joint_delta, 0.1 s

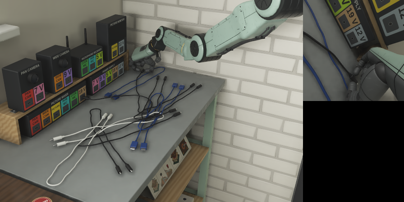R joints 40 48 39 20 -47 -66, 720 -484 1, 7 -40 -91, 99 16 1, 10, tips 22 36 129, 24 76 130, 8 53 90, -14 48 80. Torso joints 625. Base. Camera -47 1004 707, 39 -80 -46, -90 -45 2

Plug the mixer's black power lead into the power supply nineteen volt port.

R496495509482498522494t500505500i500496501m500500500r500500500
